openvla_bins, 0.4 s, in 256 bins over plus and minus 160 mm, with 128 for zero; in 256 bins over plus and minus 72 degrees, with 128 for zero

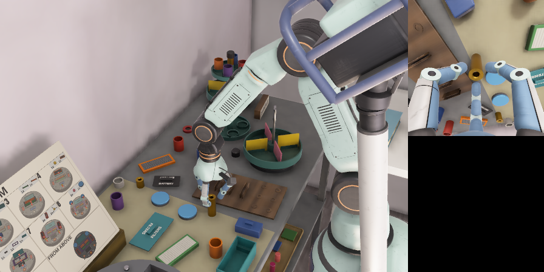R 22 178 1391, 3 81 58, -99 12 -12, 38, tips 0 -26 147, 23 13 146, -24 14 146. Base. Camera 1025, -3 -81 -58

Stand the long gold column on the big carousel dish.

128 129 129 128 128 128 45 128 133 128 125 126 128 130 127 128 128 128 128
